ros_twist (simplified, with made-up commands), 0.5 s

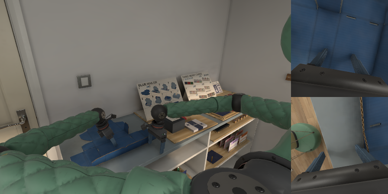R 662 51 30, -2 10 -100, 98 18 0, 96. L 836 260 17, 6 -34 -94, -98 -18 0, 75. Base. Camera 4 413 604, 85 -39 -34, -42 -91 -1

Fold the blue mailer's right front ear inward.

right_twist: {linear: {x: 0.123, y: 0.065, z: -0.002}, angular: {x: 0.27, y: 0.04, z: 0.00}}
right_gripper: {position: 0.096}
left_twist: {linear: {x: 0.000, y: -0.002, z: 0.000}, angular: {x: 0.00, y: 0.00, z: 0.00}}
left_gripper: {position: 0.075}
cmd_vel: {linear: {x: 0.000, y: 0.000}, angular: {z: 0.004}}
